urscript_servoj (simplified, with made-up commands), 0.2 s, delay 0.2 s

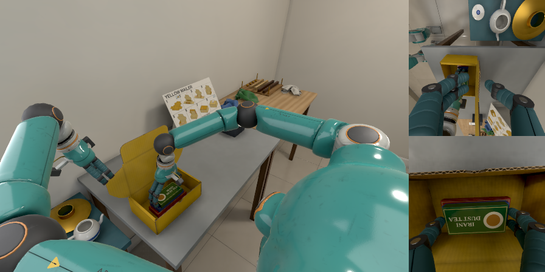R joints 101 31 -84 75 87 -76 -25, 549 -12 61, 7 0 -100, 0 100 0, 112, tips 0 -67 146, 12 63 147, -12 62 147. L joints 102 51 -65 59 107 -89 -148, 622 164 235, 0 -34 -94, 100 0 0, 27, tips 0 23 145, 12 -22 147, -12 -22 146. Torso joints 447. Base. Camera 91 332 679, 53 -65 -54, -77 -64 2
right: servoj([1.7557, 0.5399, -1.4651, 1.3019, 1.5124, -1.3301, -0.4278])
right: rq_move(29)
right: set_thumb([0.000, -0.067, 0.146])
right: set_index([0.012, 0.063, 0.147])
right: set_middle([-0.012, 0.062, 0.147])
left: servoj([1.7790, 0.8977, -1.1341, 1.0368, 1.8632, -1.5548, -2.5906])
left: rq_move(200)
left: set_thumb([0.000, 0.023, 0.145])
left: set_index([0.012, -0.022, 0.147])
left: set_middle([-0.012, -0.022, 0.146])
set_torso([0.447])
set_base([0.000, 0.000, 0.0000])

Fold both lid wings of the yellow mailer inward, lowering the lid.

right: servoj([1.7707, 0.5464, -1.4689, 1.3089, 1.5258, -1.3336, -0.4256])
right: rq_move(16)
right: set_thumb([0.000, -0.069, 0.146])
right: set_index([0.012, 0.066, 0.147])
right: set_middle([-0.012, 0.066, 0.147])
left: servoj([1.7796, 0.8985, -1.1338, 1.0380, 1.8633, -1.5550, -2.5900])
set_base([0.000, 0.000, 0.0002])
